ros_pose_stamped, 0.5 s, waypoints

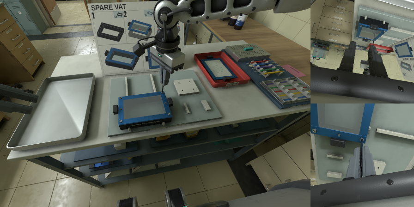R 462 -105 109, 0 0 -100, 90 43 0, 4. L 352 246 183, 1 -77 -63, 100 2 0, 24. Base. Head -10 50. Camera 115 -13 411, 63 -11 -77, -17 -99 0
right_pose: {position: {x: 0.4616, y: -0.1050, z: 0.1090}, orientation: {x: -0.535, y: -0.845, z: 0.001, w: 0.001}}
right_gripper: {position: 0.0036}
left_pose: {position: {x: 0.3522, y: 0.2463, z: 0.1826}, orientation: {x: 0.635, y: 0.644, z: -0.299, w: 0.305}}
left_gripper: {position: 0.0242}
base: {forward: 0.0000, left: 0.0000, turn_left: 0.000}
head: {pan: -0.168, tilt: 0.879}

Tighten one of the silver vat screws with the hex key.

right_pose: {position: {x: 0.4607, y: -0.1051, z: 0.1090}, orientation: {x: -0.656, y: -0.755, z: 0.002, w: 0.000}}
right_gripper: {position: 0.0005}
left_pose: {position: {x: 0.3523, y: 0.2457, z: 0.1829}, orientation: {x: 0.635, y: 0.643, z: -0.300, w: 0.306}}
base: {forward: 0.0000, left: 0.0001, turn_left: 0.000}
